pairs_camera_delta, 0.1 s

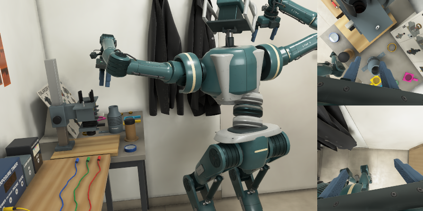R 553 -357 1625, -8 77 63, 94 -15 31, 110. L -264 -105 1490, -9 99 13, -67 -15 73, 44. Base. Camera 562, -7 -96 -27

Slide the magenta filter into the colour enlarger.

R: position x=+0 y=+0 z=+0 rotation rx=-0.1 ry=+0.0 rz=+0.0 | L: position x=-19 y=-13 z=+21 rotation rx=+2.0 ry=-7.2 rz=-4.7 | base forward=+0 left=+0 turn_left=+0.0
